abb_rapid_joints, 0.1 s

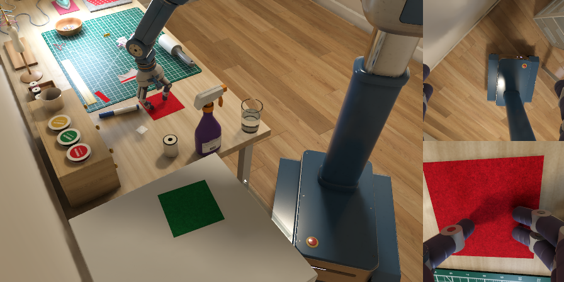R joints 75 78 56 21 -38 -52, 104 -719 20, -8 8 -99, 72 -69 -11, 39, tips 0 -29 145, 12 28 146, -12 27 146. L joints 158 0 93 0 -64 90, 546 227 486, 0 0 -100, 0 -100 0, 126, tips 0 75 145, 12 -74 147, -12 -74 147. Torso joints 838. Camera 1030 -306 859, -67 -16 -72, -23 97 0
T_ROB_R: MoveAbsJ [74.8,77.9,56.0,20.5,-37.7,-51.6], vmax, fine, tool0;
T_ROB_R: g_MoveTo 39.3;
T_ROB_R: Set_thumb [0.0,-28.9,145.5];
T_ROB_R: Set_index [11.5,27.6,146.5];
T_ROB_R: Set_middle [-11.5,27.5,146.5];
T_ROB_L: MoveAbsJ [158.1,0.0,93.1,0.0,-64.1,90.0], vmax, fine, tool0;
T_ROB_L: g_MoveTo 126.1;
T_ROB_L: Set_thumb [0.0,75.2,145.4];
T_ROB_L: Set_index [11.5,-74.1,146.5];
T_ROB_L: Set_middle [-11.5,-74.1,146.5];
Set_torso [837.8];

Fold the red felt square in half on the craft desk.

T_ROB_R: MoveAbsJ [68.6,76.7,54.8,35.8,-37.6,-61.7], vmax, fine, tool0;
T_ROB_R: g_MoveTo 44.3;
T_ROB_R: Set_thumb [0.0,-28.8,145.2];
T_ROB_R: Set_index [11.5,31.6,147.8];
T_ROB_R: Set_middle [-11.5,31.5,147.8];
T_ROB_L: MoveAbsJ [158.1,-0.3,93.0,0.2,-64.2,90.0], vmax, fine, tool0;
